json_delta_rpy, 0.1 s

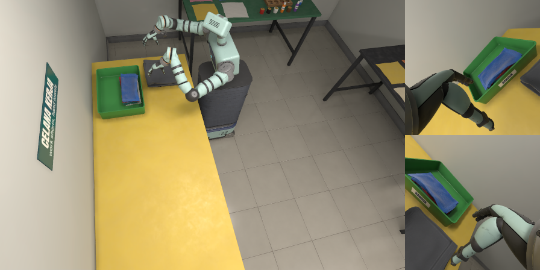R 563 -152 285, 3 -1 -100, 100 0 3, 81, tips 13 -11 103, 18 89 104, 3 89 106. L 563 146 286, 2 0 -100, -100 0 -2, 81, tips 13 11 103, 18 -86 105, 3 -90 105. Base. Camera 645 1338 1532, -19 -46 -87, -97 24 9

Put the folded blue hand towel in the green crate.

{"right": {"position": {"x": -10.2, "y": -5.6, "z": 0.1}}, "left": {"position": {"x": -9.7, "y": 0.7, "z": 1.6}}}
